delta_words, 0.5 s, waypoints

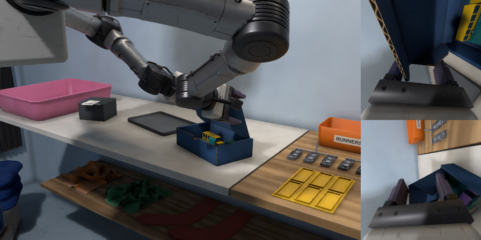R 157 270 1018, 78 40 48, -19 88 -43, 65. L 51 271 1191, 78 41 48, -48 88 2, 65. Base. Camera 431, 0 28 96, 100 1 0

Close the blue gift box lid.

R left 29 down 35 near 18 tipaway 10 tipright 18 close 1 L left 30 down 34 near 16 tipaway 11 tipright 18 close 1 B500500500
